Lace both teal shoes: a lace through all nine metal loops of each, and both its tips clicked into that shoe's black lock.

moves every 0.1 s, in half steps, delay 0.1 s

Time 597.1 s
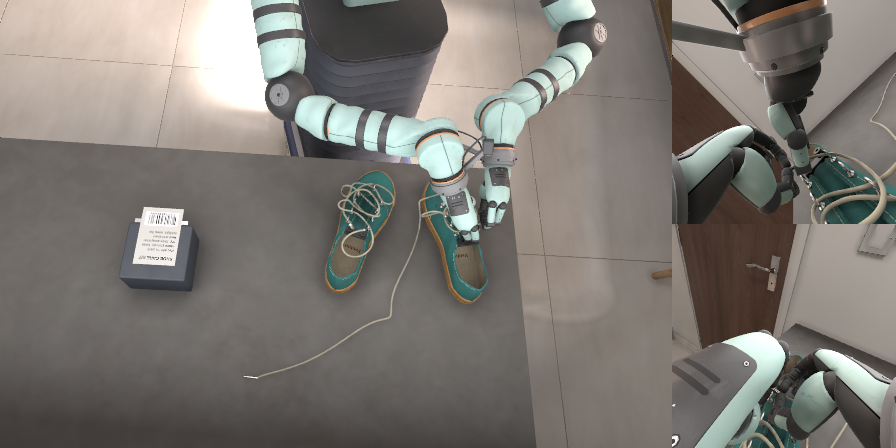C567 R581727346549587505503504400000t515531589i516543590m506536561e492702401 L585726346496585447498553585000t515469590i517457592m506462553e640704441

Ri501495498m500500497 Lt502496498
Lt501497499i500503498
Rm500500497 L500496502502500498500t500499499i500501499
L500496502504500499500t500501500i500499500
Rt500505498m500500497
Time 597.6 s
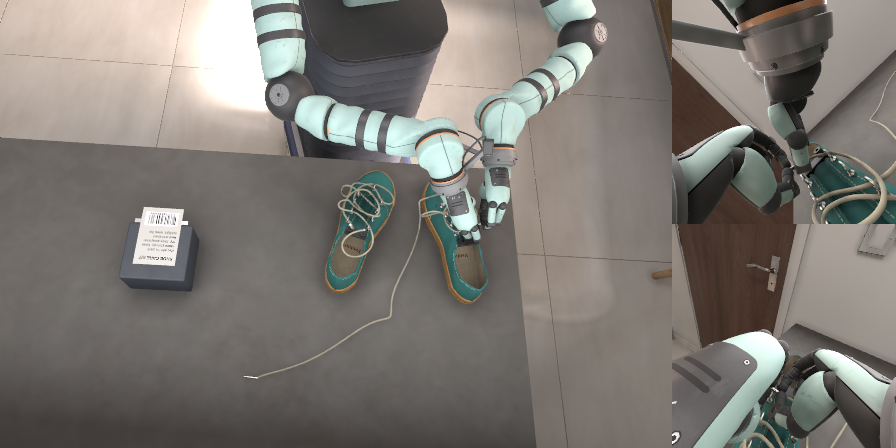C567 R581727346549587505503504400000t515532590i517543591m506537556e492702401 L585726346496586449498551586000t515469590i517457592m506462553e640703441

Rt500504498i500496498 Lt500502500i500498500
Rm500500498 Lt500503500i500497500
Rm500501498 L500494502t500506500i500492500m500500501
L501492504i499491500m500501505
R498496502498500502500 L503492505t500502500
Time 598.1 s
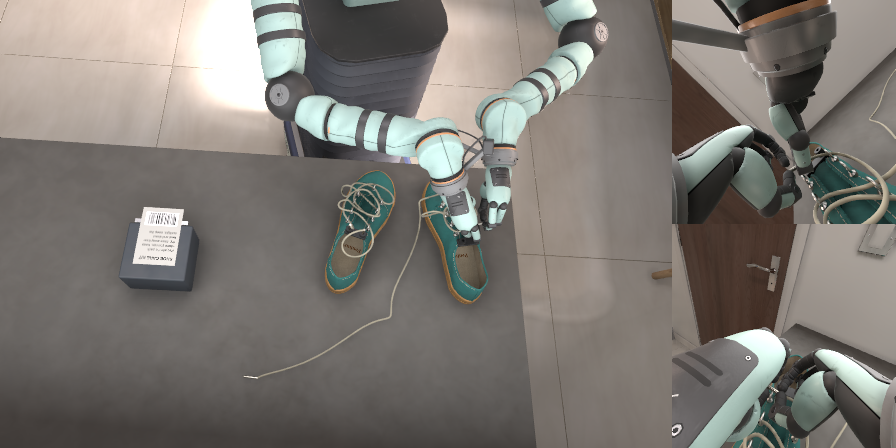C567 R581727346549587505503504400000t515532590i517543591m506537553e492702401 L585725346496586449498551586006t515474590i517449592m506462554e640703441

R499488504491494507500 L505492505i498497500m500500505
R501480504482486513500i500496498 L505490507m500500505
R501478504477482518500 L505488507
R500478502476480520500 L507490505m499501503
R500478502477480518500 L507492505500502500500
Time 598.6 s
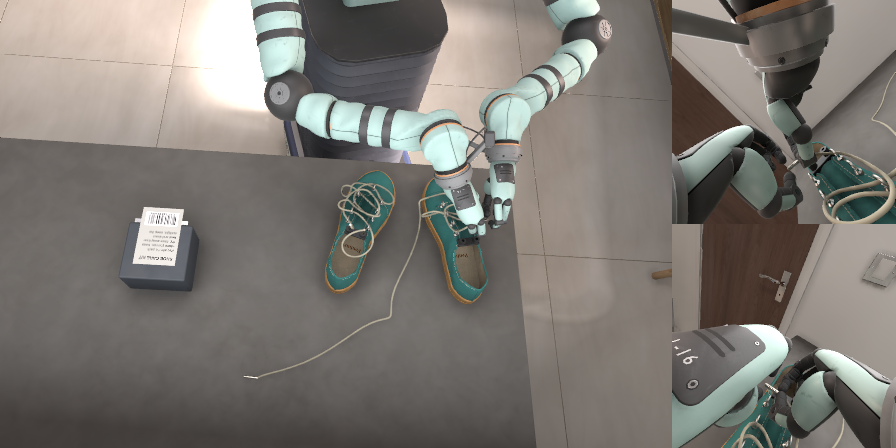C567 R581724346537593496517489402000t515532590i516543591m506538553e492699400 L587723347496586449498551586007t515475590i515447592m505463561e642702442

R500478502477480518500 L507494505498506502500m500500501
R499480504477480518500 L508494503498506502500
R499482504477482518500 L508496503500506502500
R498482502477482518500 L506498501498508502500
R498484502476480520500 L504500501498508500500
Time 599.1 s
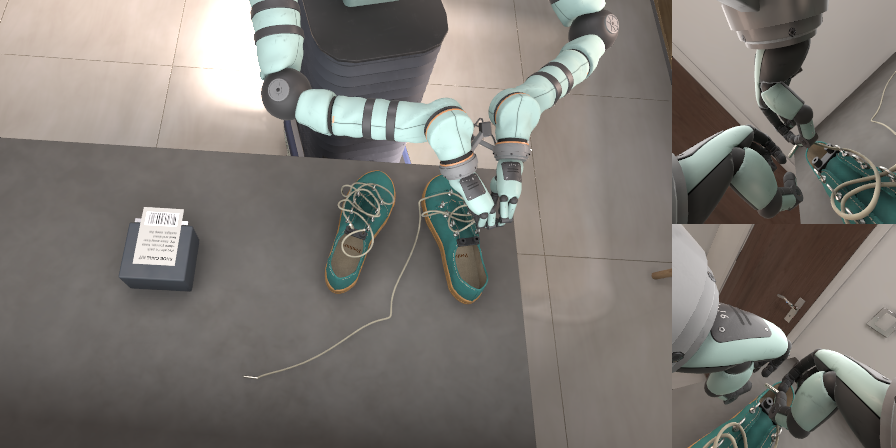C567 R580719346522595480537472411000t515532590i516543591m506538553e491695398 L589723347492585448502552585007t515475590i515446592m505463562e645700444

R500484502479480519500 L504502501498508500500
R498484500479482519500 L504502501498508502500
R496486499477482518500e493478491 L504502501500506502500
R498488502477480518500 L504500501500506502500
R496488499477480518500 L504500501498508502500
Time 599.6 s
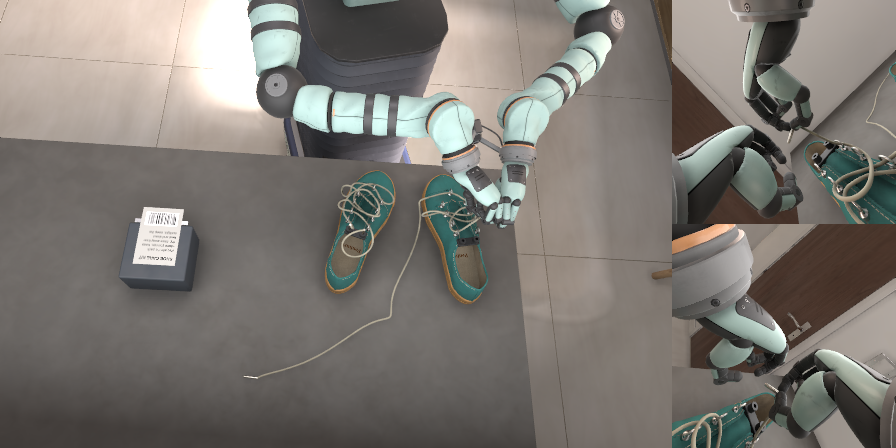C567 R580716345510592462559463428000t515532590i516543591m506538553e489690395 L590724347487584448507553584007t515475590i515446592m506463562e648699445

R496490499477482518500 L504502501498508502500
R496490499477480518500 L504502501498506500500
R494490499477480518500 L504502501498506500500
R494492499477482518500 L504504501498508502500
R496492499477482518500 L504504499500508502500
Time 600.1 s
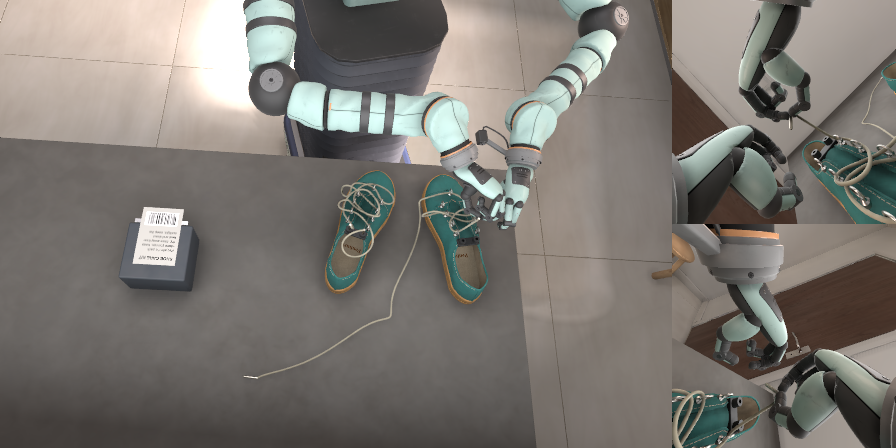C567 R579714344504583445575461447000t515532590i516543591m506538553e486688394 L592726347484583447512555583007t515475590i515446592m506463562e649698446

R496492497476480520500 L502504498500508502500
R494492497476480520500 L502504498498506502500
R492492499479482519500 L504504499498506502500
R494492499479482519500 L502504498498508500500
R494492497477480518500 L502504498498508500500
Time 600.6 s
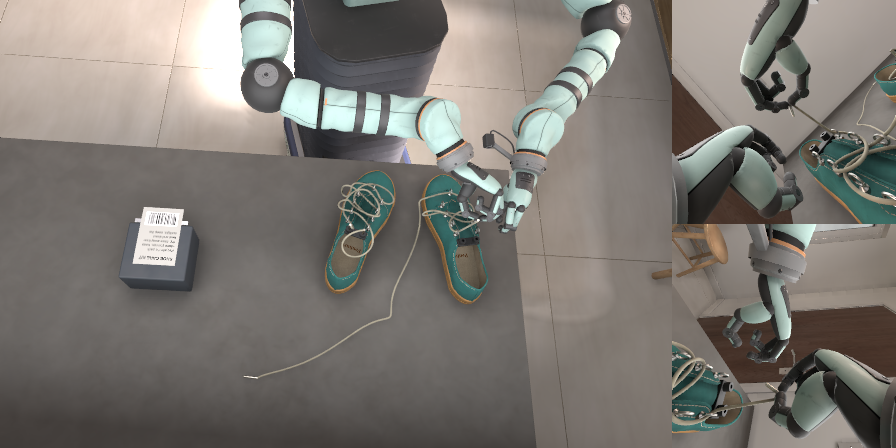C567 R578713342501568426591469472000t515532590i516543591m506538553e483683393 L593728346478582447518556581007t515475590i515446592m506463562e650697447

R494492497477480518500e491478494 L504506499500506502500
R494494499477482518500e493476495 L502508498500506502500
R492494497477482518500 L503506496498508502500
R492494497479480519500 L503506496498508502500
R494496497479480519500 L502506498498506500500
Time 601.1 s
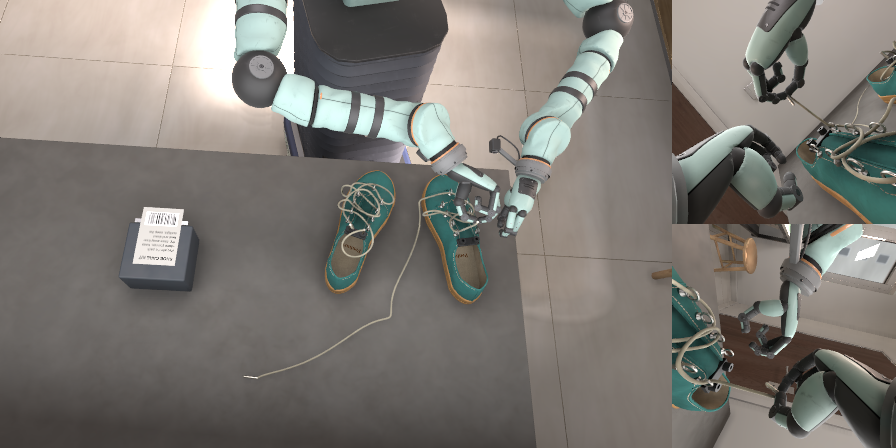C567 R576711340506550414598482496000t515532590i516543591m506538553e480677392 L594731344473581448523558579007t515475590i515446592m506463562e650696446

R492504497477482518500 L502506498498506500500
R492512497477482518500 L502504498500506502500
R494526499482486513500 L502502498500506502500
R496540499488490508500 L502502500
R498540502495494505500 L500502500498504500500
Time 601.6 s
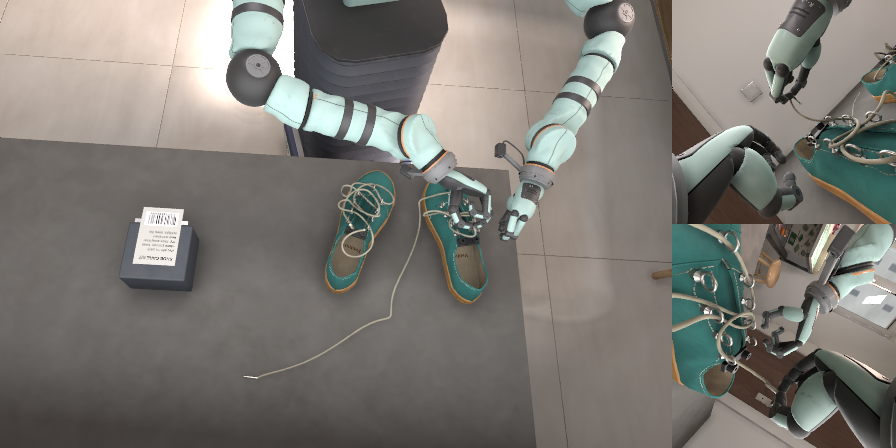C567 R576717339513535407599497513000t515532590i516543591m506538553e478679392 L595733343470581449526558577007t515475590i515446592m506463562e650695446

R498534502
R498520502
hold
R499496504
hold
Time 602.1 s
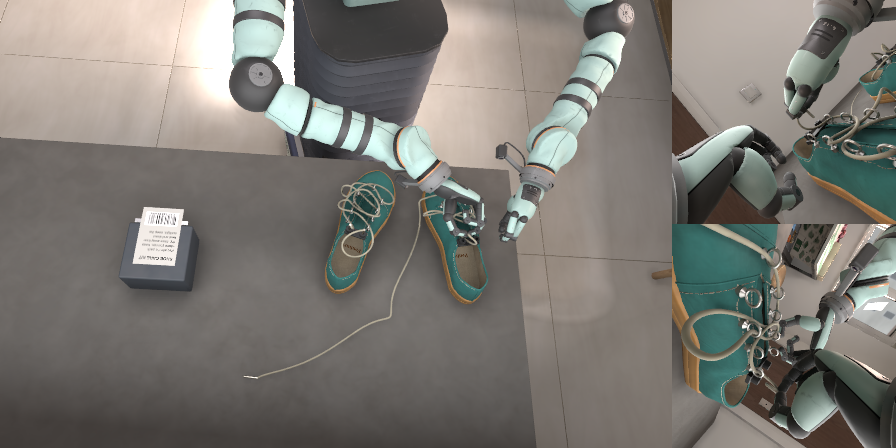C567 R575722339513534407599498513000t515532590i516543591m506538553e479683393 L595733343470580449527559576007t515475590i515446592m506463562e650695446

hold
hold
L498498502
L495498503
hold
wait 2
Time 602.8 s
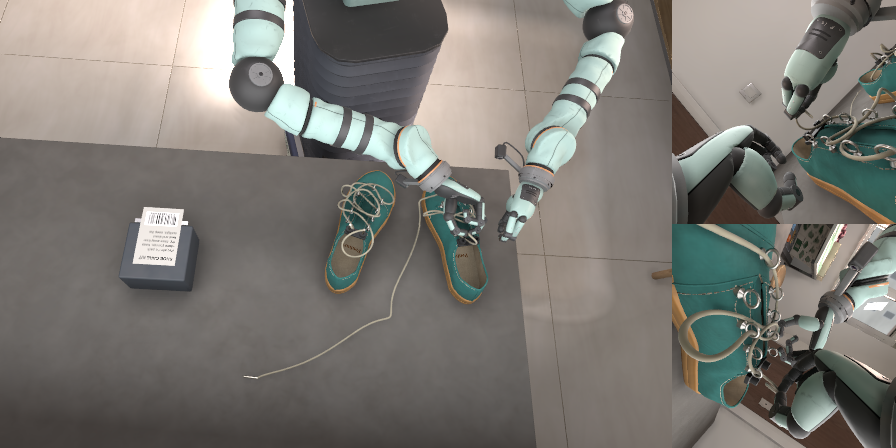C567 R576722339513534407599498513000t515532590i516543591m506538553e479683393 L595733343470580449527559576007t515475590i515446592m506463562e650696446

R498502502488500498500
R498506500478500498500
R498504502484500499500
hold
L500496502
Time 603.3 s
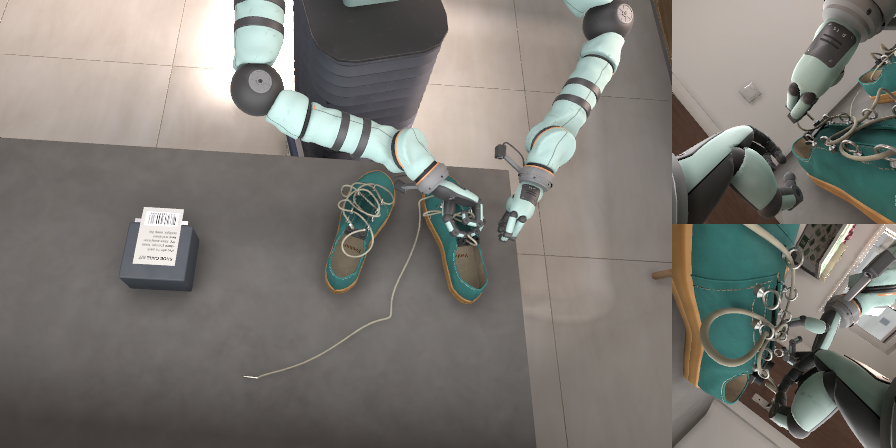C567 R575723338514524404599499514000t515532590i516543591m506538553e479689395 L595733343470580449527559576007t515475590i515446592m506463562e650696446

hold
hold
R498498502
R498500502
R500502502
R500504502
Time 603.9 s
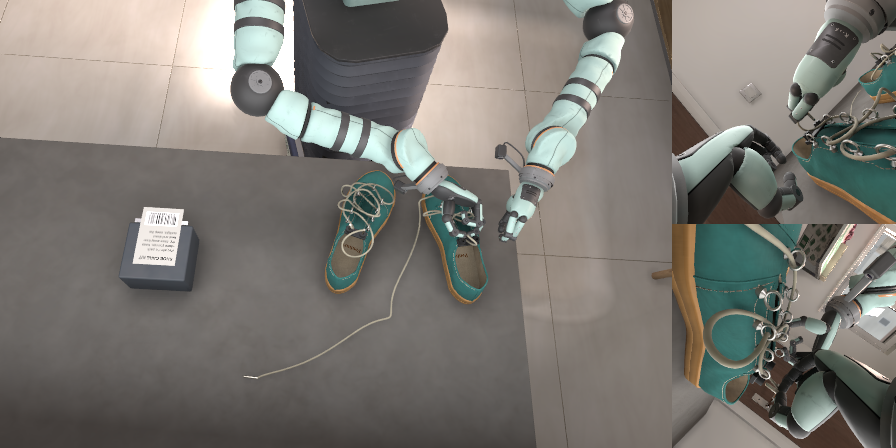C567 R576724338513524404599499514000t515532590i516543591m506538553e479689395 L595733343470580449527559576007t515475590i515446592m506463562e650696446

R498504502
R498504502e506500501
Re506500499
R500500502
hold
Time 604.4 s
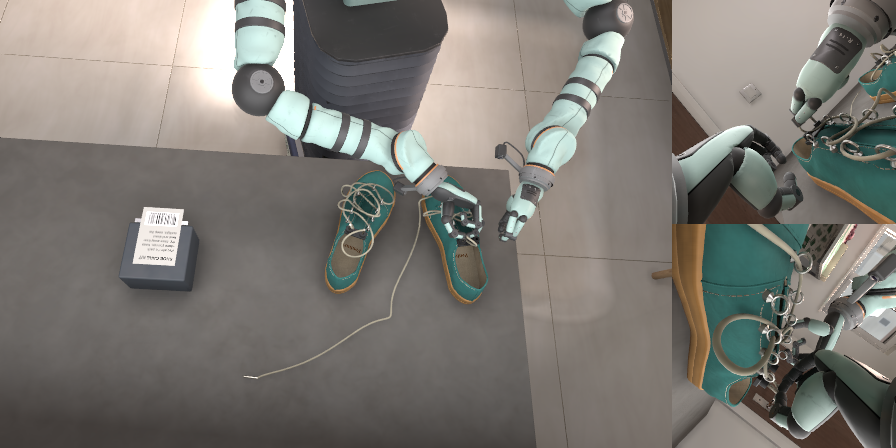C567 R576725338513524404599499514000t514532590i516543591m506538553e479690395 L595733343470580449527559576007t515475590i515446592m506463562e650696446

hold
Rt502505498i501495497
R497502504t502506497i501494496
R498506502
R498510502
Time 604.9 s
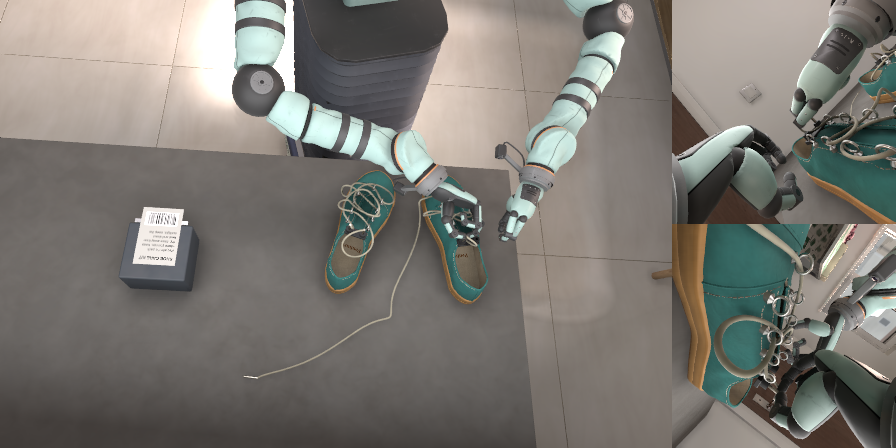C567 R576725338513524404599499514000t514532590i517543592m506538553e479690395 L595733343470580449527559576007t515475590i515446592m506463562e650696446

R498510502
R498510502
R498508502
R498506502
hold
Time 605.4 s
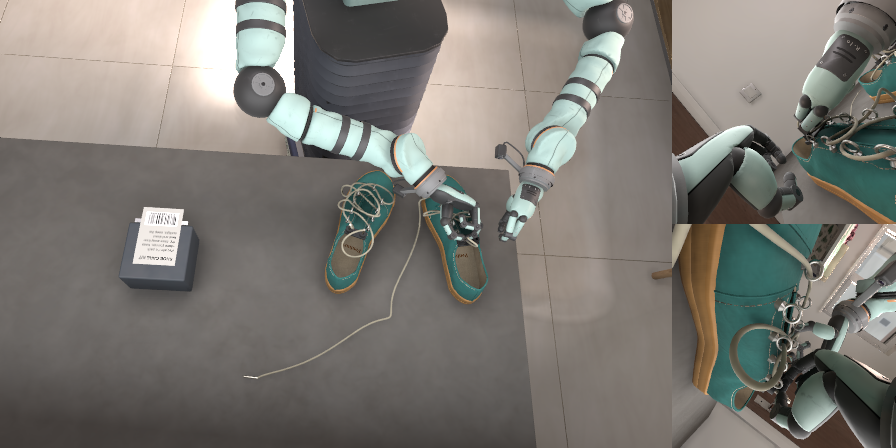C567 R576727338514524404599499514000t513532590i517544592m506538553e480692396 L595733343470580449527559576007t515475590i515446592m506463562e650696446

hold
Rt503507497i500492496
Rt503509496i500491494
hold
R498504502i500491494
hold
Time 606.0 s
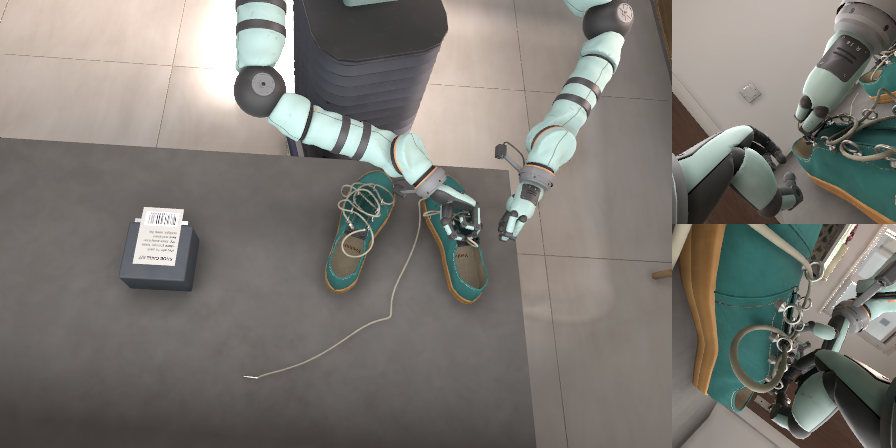C567 R576727338514524404599499514000t513532590i517543592m506538553e480692396 L595733343470580449527559576007t515475590i515446592m506463562e650696445

hold
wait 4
R498502502500498500500t502505498i500495497
Rt500500501i500499500
R498500502t500499500i500501500
R498496500500502500500t500498500i500502500
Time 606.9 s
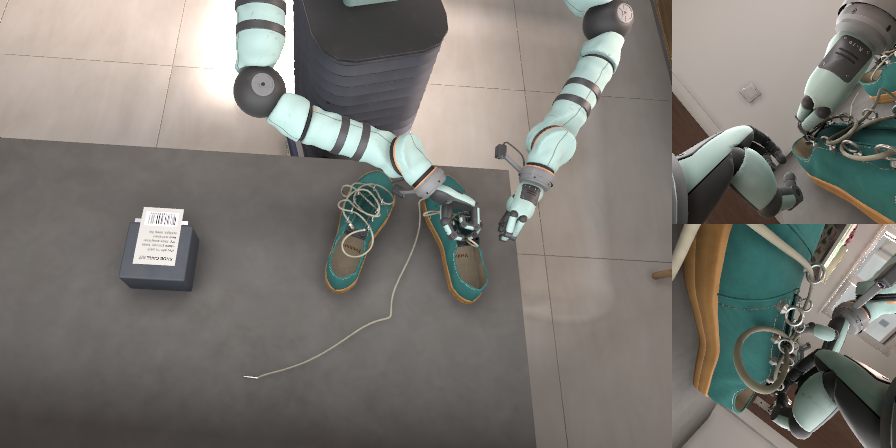C567 R576728339514525404599499515000t512532590i516544592m506538553e479692396 L595733343470580449527559576007t515475590i515446592m506463562e650696445

R498490498t500497500i500503500
R498484498t500496500i500503500
Ri500503500
Rt501499500i499504500m500499504
Rt502501500m500498506
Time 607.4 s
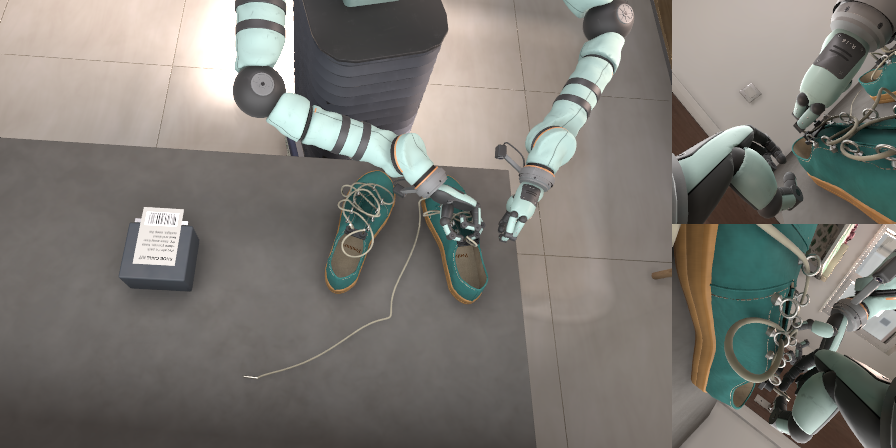C567 R576726338513525404599499514002t512528590i516548592m506537554e479691395 L595733343470580449527559576007t515475590i515446592m506463562e650696446

Rm500499507
R500496502m500500505
R500494502i500500499m500501504
R502490502
hold
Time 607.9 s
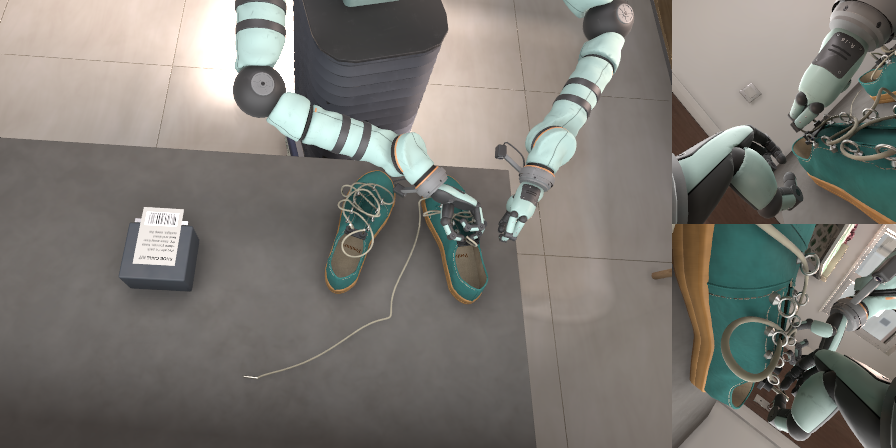C567 R576726338513525404599499514002t514529590i515550592m506537562e480690395 L595733343470580449527559576007t515475590i515446592m506463562e650696446

Rt501502500i500497500
R498498502500498500500t500505500i500495500
R498498502500496500500t500504500
Rt500504500i500495500
R498496502t500499500i500499500
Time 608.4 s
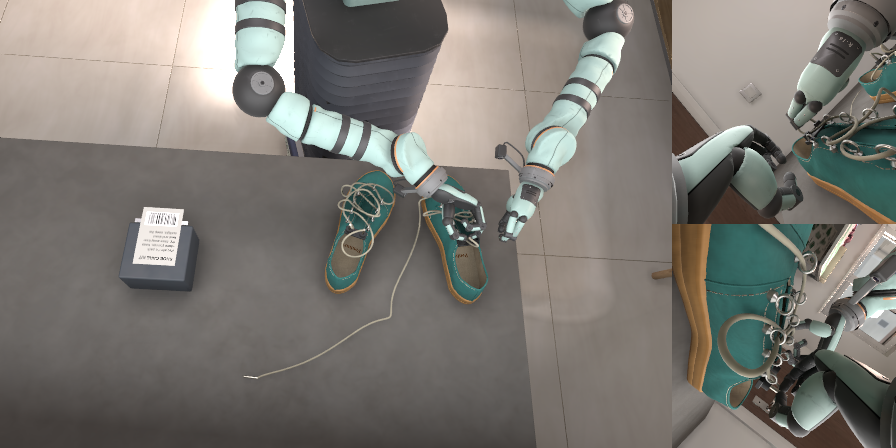C567 R576726338515525404599499515000t514533591i516546592m506537562e479690395 L595733343470580449527559576007t515475590i515446592m506463562e650696446

Rt501502498i501497498m500500499
Rm500500498
Rt501504498i501496498m500500497
hold
Rt501505498i501495498m500500497
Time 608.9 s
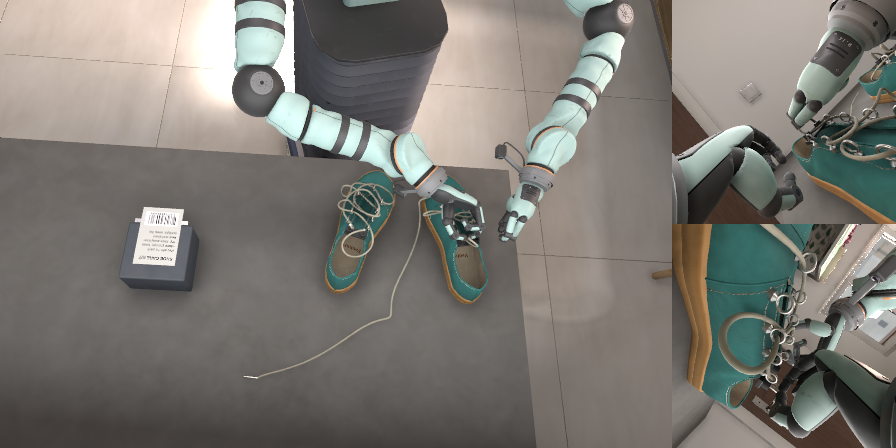C567 R576725338515525404599499515000t515533590i516545591m506537560e479690395 L595733343470580449527559576007t515475590i515446592m506463562e650696446

Rt501506497i501495497
Ri501494497m500500497
R497498506t501507497i500494496
R495498507t501508496i500493495m500500498
Rm500500498
R497496504
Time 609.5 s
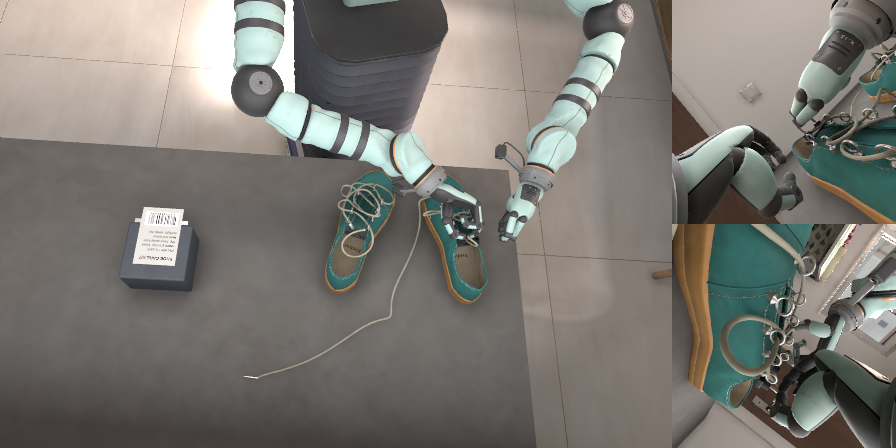C567 R575725338515525404599499515000t514533590i516544591m506537556e478690395 L595733343470580449527559576007t515475590i515446592m506463562e650696446

hold
Rt502508496m500501498
Rt502509495i502492495
R497498504t502510495i502491495
R497502506
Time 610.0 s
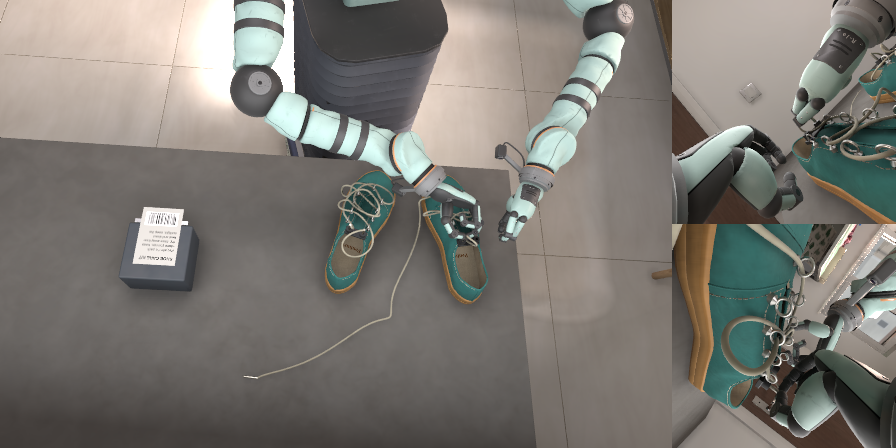C567 R575725339515525404599499515000t514533590i516544592m506538553e478690395 L595733343470580449527559576007t515475590i515446592m506463562e650696446

R497504504i502491494
R497506504
R498510502
R498510502
R498508502
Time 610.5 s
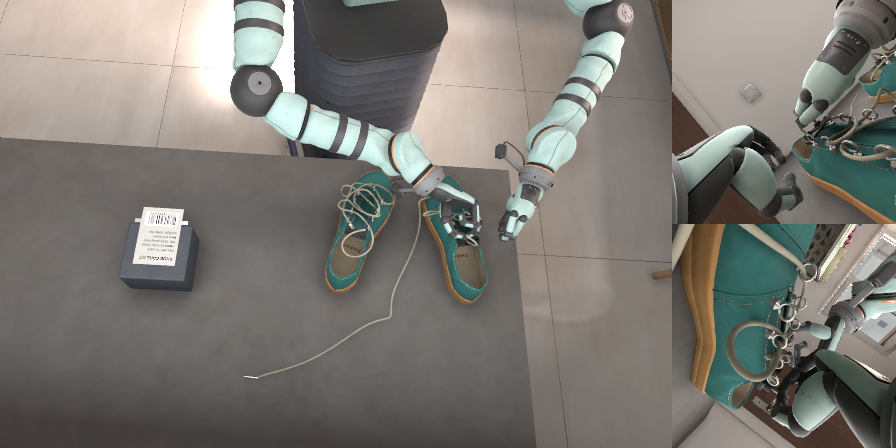C567 R575727339515524404599499515000t513534590i516545592m506538553e478691396 L595733343470580449527559576007t515475590i515446592m506463562e650696446

hold
hold
hold
R498496502
hold
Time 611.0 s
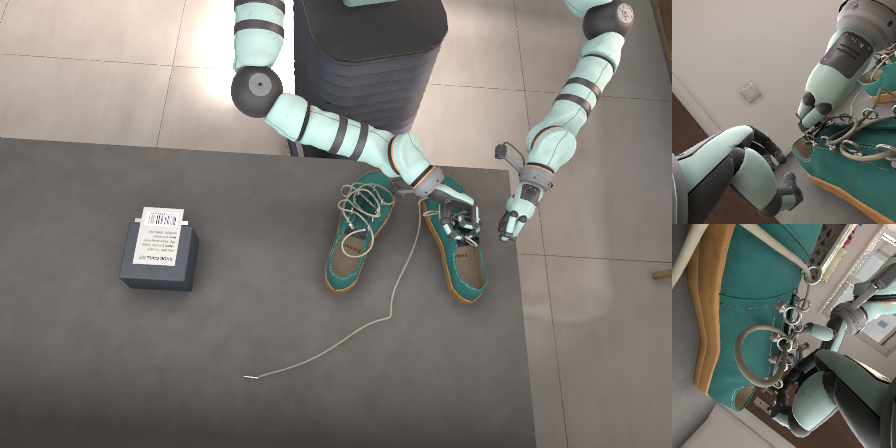C567 R575727339515525404599499515000t513534590i516545592m506538553e478692396 L595733343470580449527559576007t515475590i515446592m506463562e650696446

hold
hold
Rt502506497i501494496
Rt500501499i500499499
Rt500499500i500501500
Rt500498500i500502500
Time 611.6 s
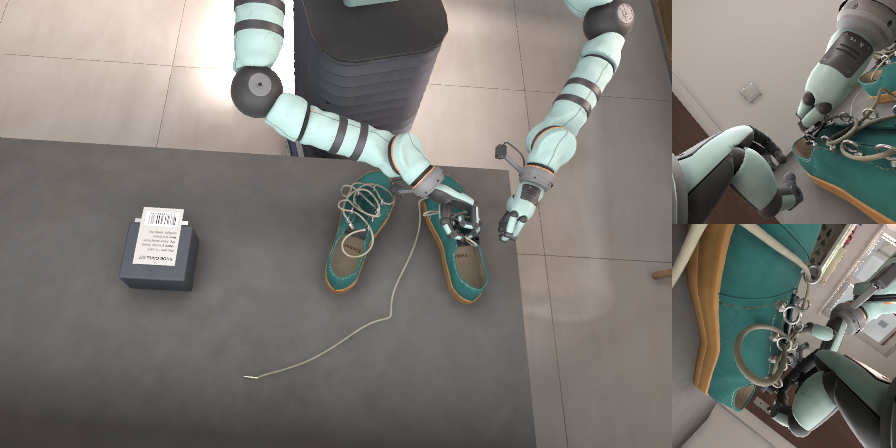C567 R575727339515525404599499515000t513533590i516545592m506538553e478691396 L595733343470580449527559576007t515475590i515446592m506463562e650696446

Rt500497500i500502500
Rt500497500i500503500
Rt500493500i499507500m500499503
Rt501495500m500500505
Rm500500505
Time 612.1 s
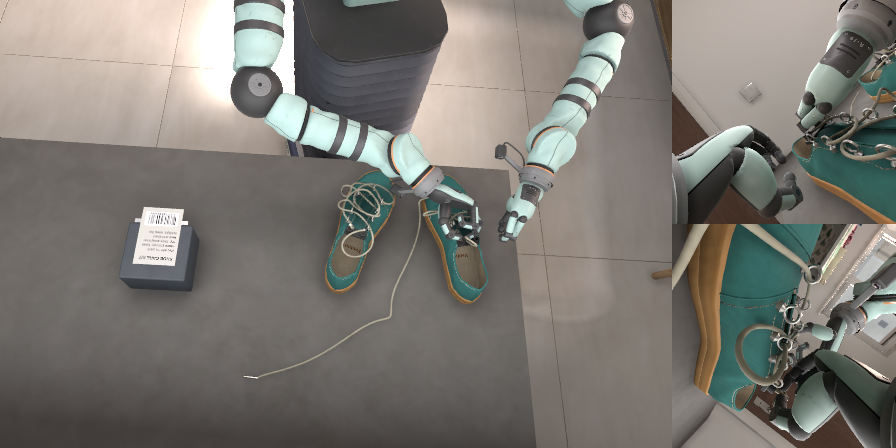C567 R575727339515525404599499515001t513529590i515549592m506538553e478691396 L595733343470580449527559576007t515475590i515446592m506463562e650696446

Rm499500505
R499494508m499499504
R496488524m500499504
R492474533m500500502
R493450531
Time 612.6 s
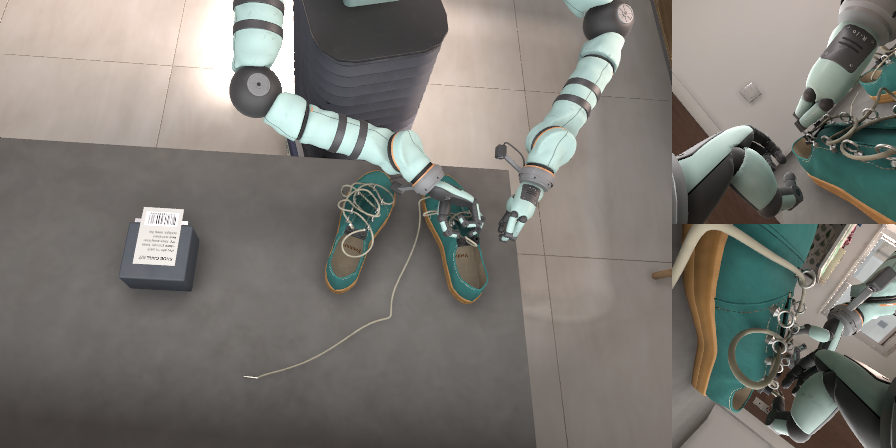C567 R575726341515525404599499515007t514526590i515554592m505536561e477691396 L595733343470580449527559576007t515475590i515446592m506463562e650696446

R496436524
R498440514
R493452507503502496500 L502490502
R481460503508508491500e486480498 L510476504
R472462497513514484500e480486501 L517458505
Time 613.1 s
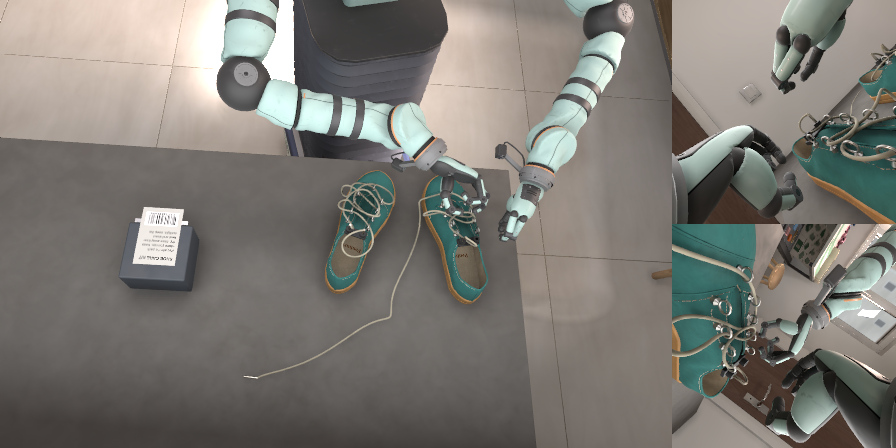C567 R573712346514526405599497514007t514526590i515554592m505537562e472682394 L595732343470580449527559576007t515475590i515446592m506463562e651694446

R464460496517516481500 L523438508502498500500
R459460493520518479500 L526424513504496503500
R459460491520518479500 L523416518507492505500
R457462491520520479500 L518412523509486506500
R455464488520520479500 L513410529511482506500
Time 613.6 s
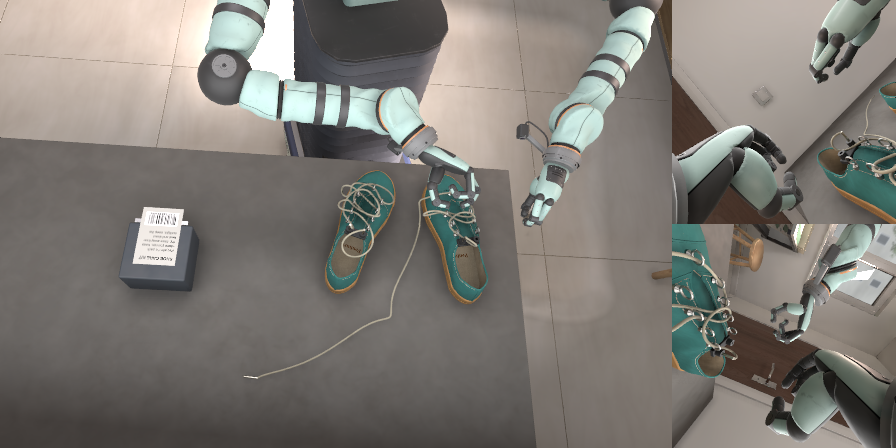C567 R562703344505541409597478496007t514526590i515554592m505537562e464680395 L602713346470581450521557580007t515475590i515446592m506463562e660677449

R456464486520520477500 L508406534515480509500
R454466484520520477500 L506406536516480511500e516422515
R452468482520520479500 L506406536517478509500e510422514
R452468482522518479500 L506406536517478509500e506430515
R452470482520518479500 L506406536515478509500e503436517
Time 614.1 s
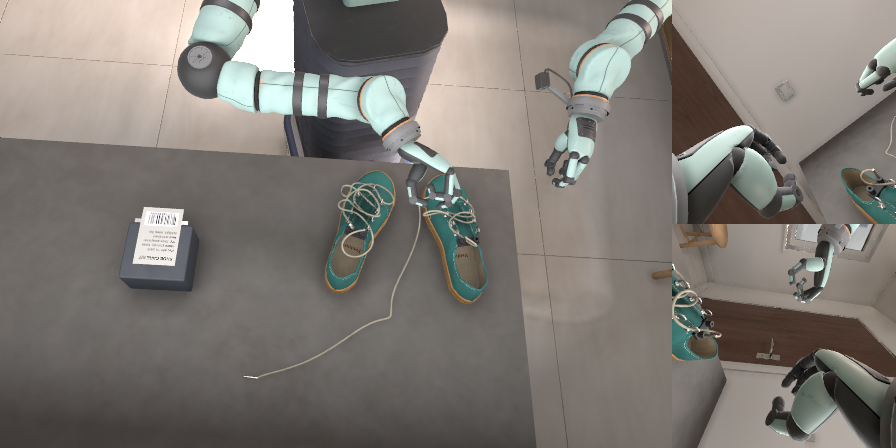C567 R550695340499558419588461472007t514526590i515554592m505537562e456677397 L605688355473585456500546589007t515474590i515446592m506463562e664657454

R451474479520520479500e476482508 L506408536515478509500e498438514
R451474477520520479500 L505418531515482509500
R451472477520520477500 L502438523511486506500
R451476475522520477500 L502462514508492503500
R450476473522518479500 L501480506
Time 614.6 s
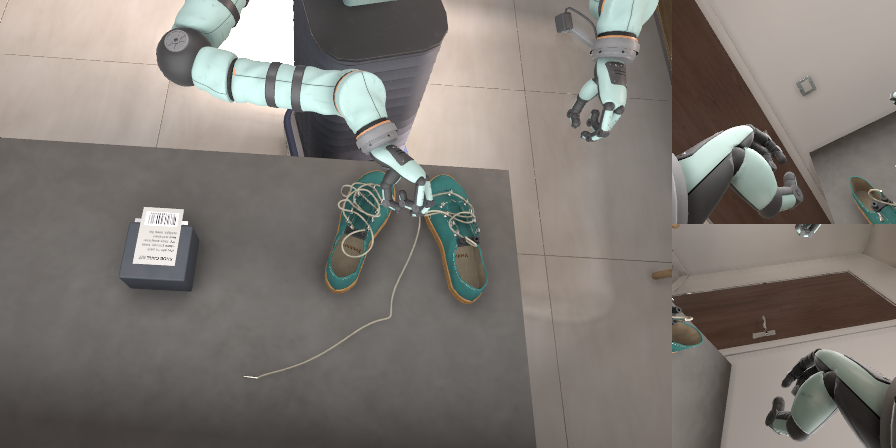C567 R538689334499572431573453451007t514526590i515554592m505537562e450674399 L606670363473588461482535592007t515474590i515446592m506463562e664646457

R451476475520518479500 L500492502500498500500
R451474477520520479500
R449474477520520479500
R449474477520520479500
R449476477520520479500
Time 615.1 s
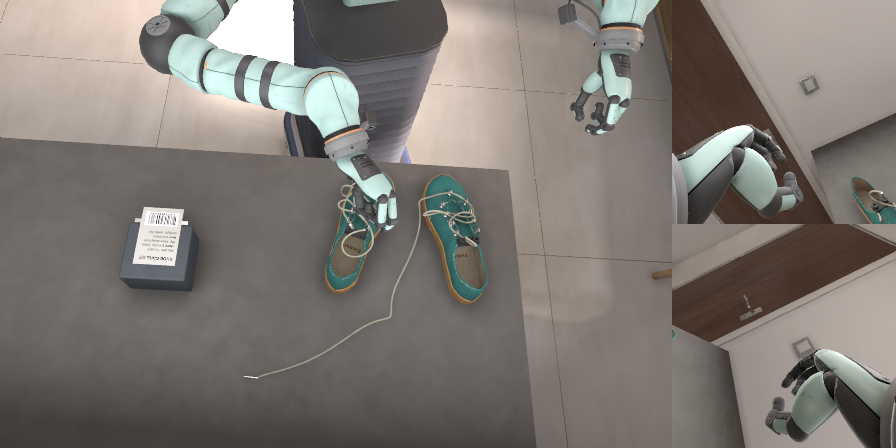C567 R523683327505585448550453427007t514526590i515554592m505537562e444668402 L606667363473588461480534592007t515474590i515446592m506463562e663644458

R451476477520518479500
R449476477522518479500e491476505
R449476477522520479500
R449474477520520479500
R451476477520518479500
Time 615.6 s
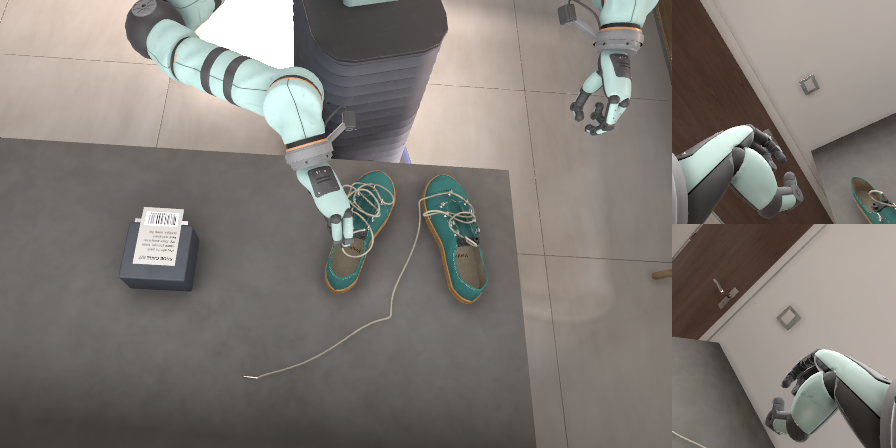C567 R509677320515592464526462411007t514526590i515554592m505537562e441663403 L606667363473588462480534592007t515474590i515446592m506463562e663644458

R449476477520518479500
R451476477520518479500
R457480480517518481500
R464484486515516484500
R473486489510510490500
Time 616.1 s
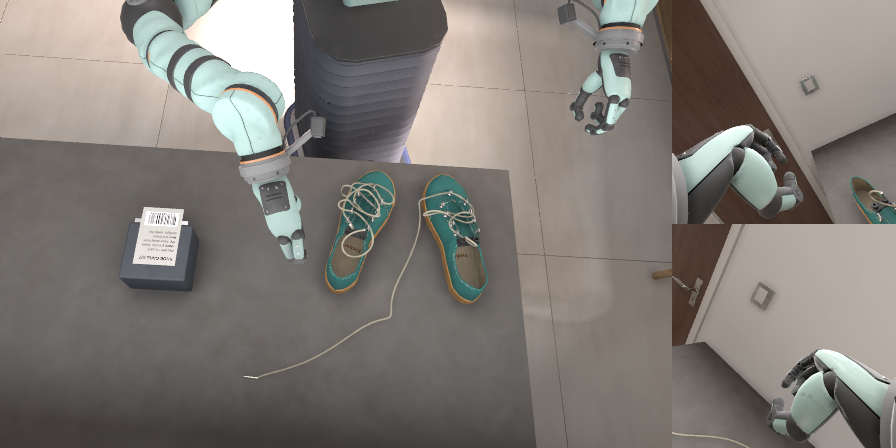C567 R497672314529593478504476403007t514526590i515554592m505537562e441660404 L606667363473588461480534592007t515474590i515446592m506463562e663644458

hold
R498496502500502500500
hold
hold
hold
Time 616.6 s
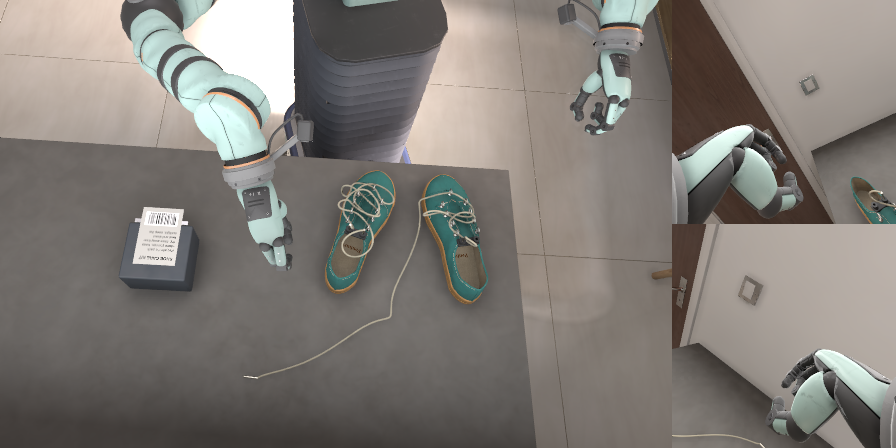C567 R494671313531593480500479402007t514526590i515554592m505537562e441659403 L606667363473588461480534592007t515474590i515446592m506463562e663644458

hold
R500504502 L500504502
R500516500e503524492 L500516500e502530490
R500530500502500500500e504542489 L500530500502500500500e505554485
R502544498e500552488 L500542498e507564483
R502548498e498556489 L500548498e509564485
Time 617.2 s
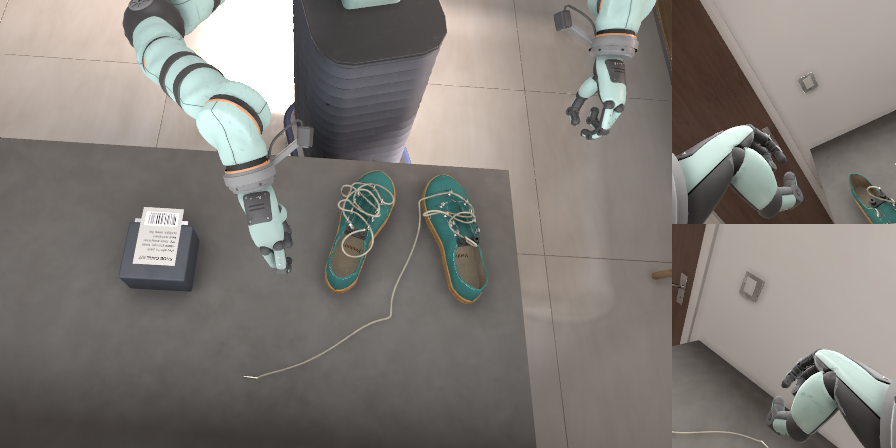C567 R494677313531593481500480402007t514526590i515554592m505537562e441667402 L606673363473589462480533592007t515474590i515446592m506463562e664654455

R500548502e496556489 L500548500e508562487
R499536504e496548489 L499538504e506554487
R499538504500500500500e498550487 L499540504e506556487
R500538502e498550487 L500536502e506554487
R500536502e498546487 L502536500e506552487
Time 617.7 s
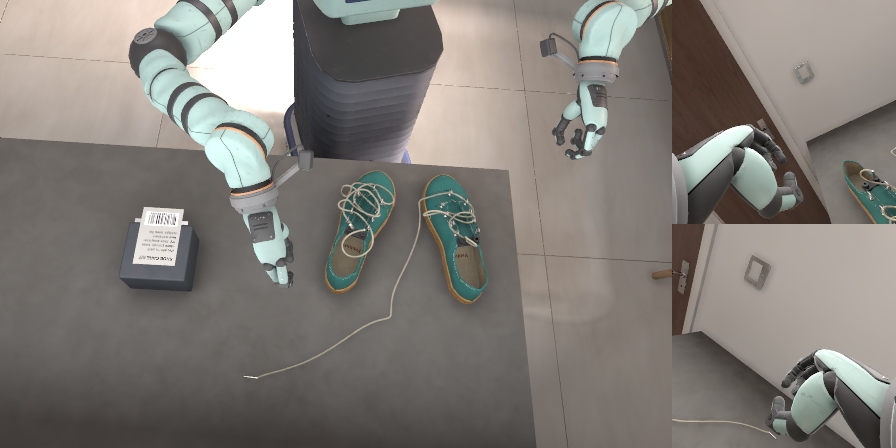C567 R495691312531593481500480402007t514526590i515554592m505537562e439681400 L606687363473589462480533592007t515474590i515446592m506463562e667669452

R500534502e498546487 L500536502e506550487
R500534502e498546487 L499534504e506550487
R501534504e498546487 L499534504e506550487
R501530504e498542487 L500532502e505548485
R499530504e498542487 L500532502e507548485
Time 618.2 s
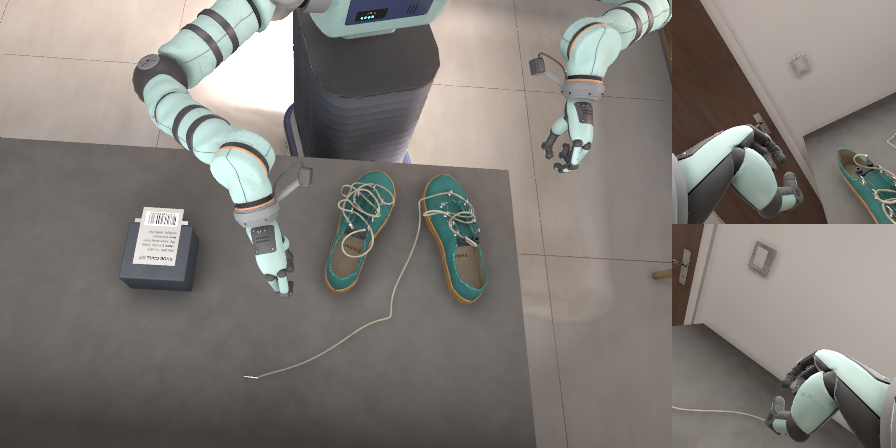C567 R495701312531593481500480402007t514526590i515554592m505537562e437693397 L607697363473589462480533592007t515474590i515446592m506463562e669682450

R500532502e496544487 L499534504e507550485
R499534504e496548487 L499534504e507554485
R499530504e496548487 L499530504e507554483
R499520506e498544486 L499520506e505550483
R499508508498500500500e500532490 L499508506e505538485
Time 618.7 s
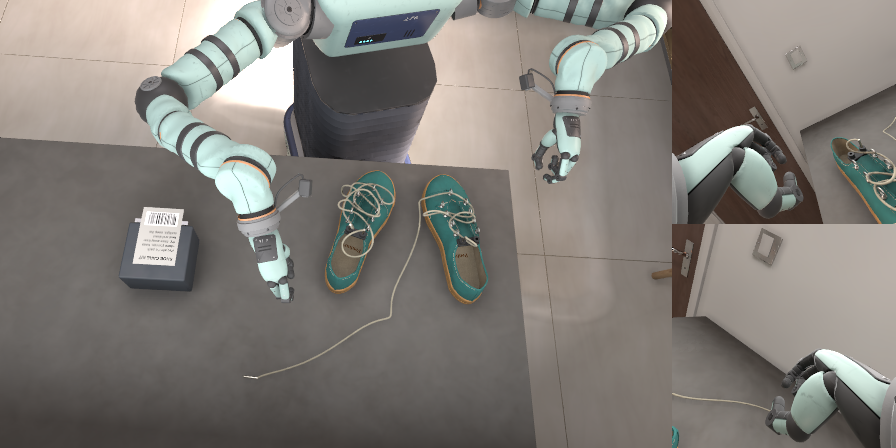C567 R494711312531593481500480402007t514526590i515554592m505537562e435705395 L606707363473589462480533592007t515474590i515446592m506463562e671696446

R499494506 L499496506498500500500e501516492
R501490506 Le501506496
L499498506
hold
R500502500
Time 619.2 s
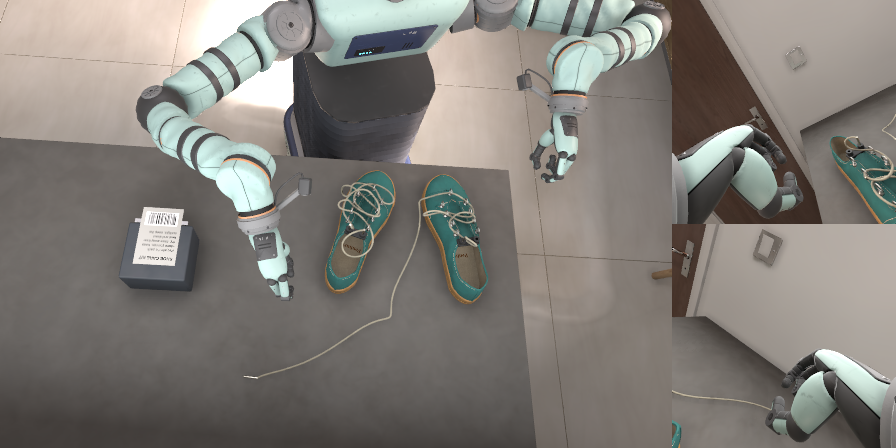C567 R494710313531593480500479402007t514526590i515554592m505537562e434706395 L606707364474588461480534592007t515474590i515446592m506463562e671698446

R498504498
R488510486502502500500
R479520470504504499500
R466534450508508499500
R457544434510510500500
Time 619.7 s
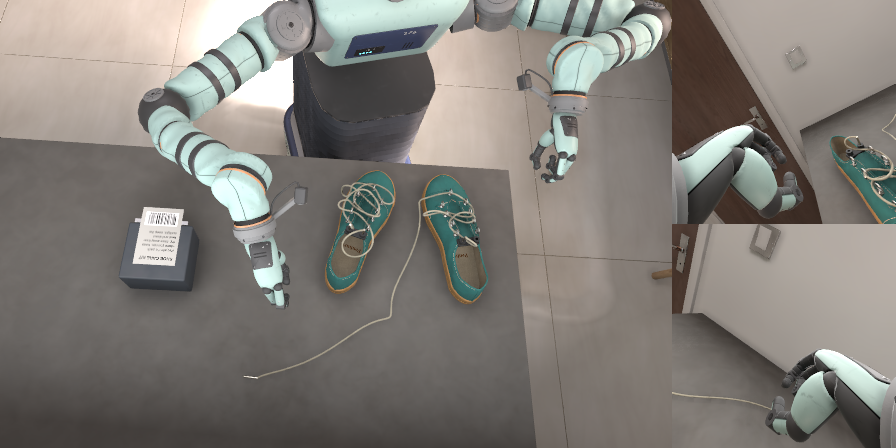C567 R491714308531593482498482402007t514526590i515554592m505537562e437709392 L606707364474588461480534592007t515474590i515446592m506463562e671698446

R452548427510512500500
R452550425510512500500
R453558431508512499500
R458568438508514499500
R466576450510514502500
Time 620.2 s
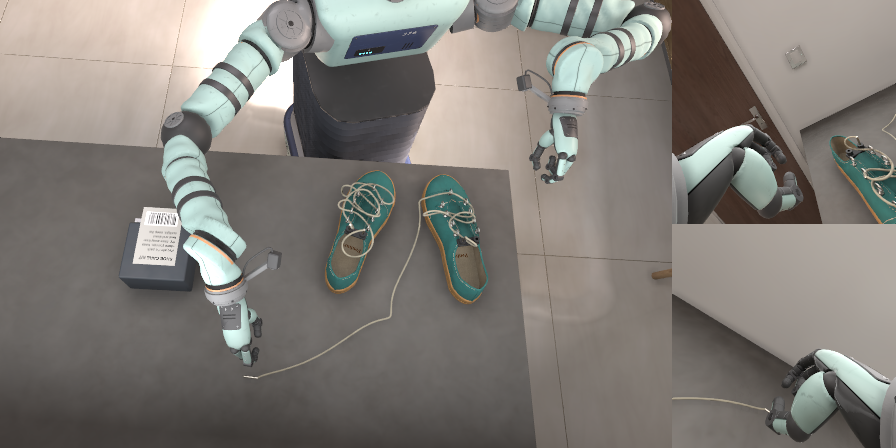C567 R478729288531594489487493401007t514526590i515554592m505537562e449714383 L606707363474588462480534592007t515474590i515446592m506463562e671698446

R476578463510512502500
R485562479506510501500
R491542490504506501500
R496520497
hold
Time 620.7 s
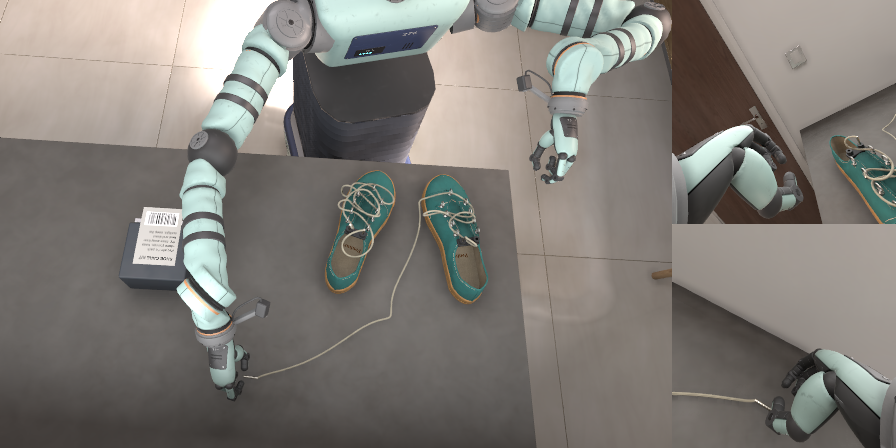C567 R473747280531595494480501402007t514526590i515554592m505537562e458717379 L606707364474588462480534592007t515474590i515446592m506463562e671698446

hold
hold
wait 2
R499496506
hold
hold
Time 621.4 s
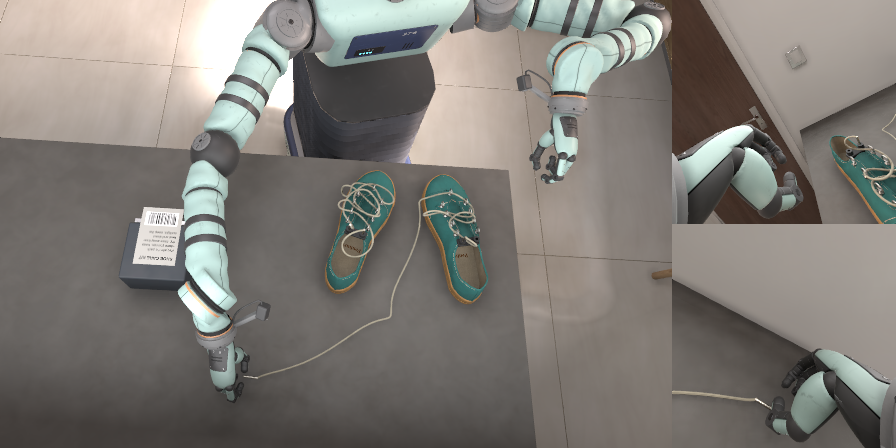C567 R473747280531595494479500402007t514526590i515554592m505537562e457717379 L606707364473588462480534592007t515474590i515446592m506463562e671698446

R503498505
R511508506
R517516505498502500500
R518520503
R517518505
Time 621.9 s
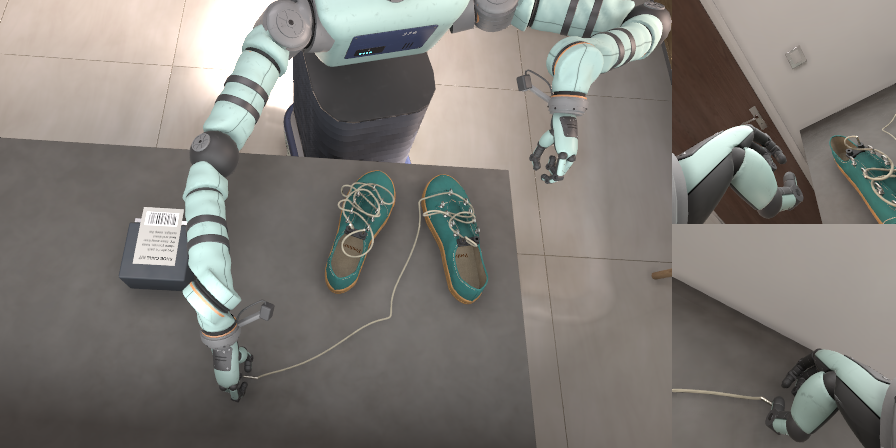C567 R475750280531595493478500402007t514526590i515554592m505537562e457719379 L606707364473588462480534592007t515474590i515446592m506463562e671698446

R511510504
hold
hold
hold
R499498506500500502500
R501504506
